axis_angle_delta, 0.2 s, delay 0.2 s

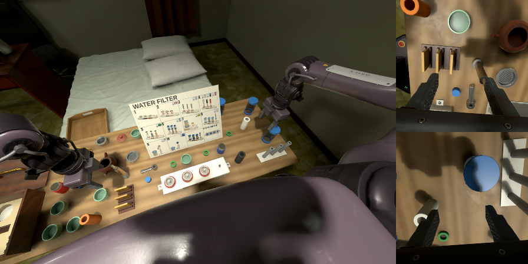R 410 -478 930, 0 0 -100, -100 0 0, 66. L 367 282 966, -1 0 -100, 100 0 -1, 66. Base. Camera 121 -23 1483, 51 -17 -84, -31 -95 0

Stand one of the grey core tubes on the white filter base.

right position: 0.2 0.1 0.0; rotation: -0.62 0.78 0.05 0.2
left position: 0.2 0.1 -0.1; rotation: -0.45 0.89 -0.05 0.2
base: -3.5 -1.1 0.0
